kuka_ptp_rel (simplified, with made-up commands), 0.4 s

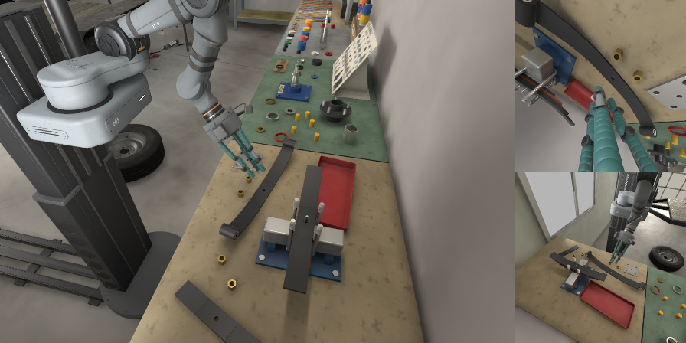R joints -65 72 57 148 26 -76 115, 508 73 102, 63 -15 -76, -74 19 -65, 30. Torso joints 887. Base. Camera 633 -539 669, -14 72 -68, 98 21 2

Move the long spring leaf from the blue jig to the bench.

PTP_REL {A1 8.11, A2 -3.96, A3 -18.87, A4 -14.08, A5 -16.48, A6 58.21, A7 -22.57}
GRIP(62.7)
SET_torso({t1 -1.2})
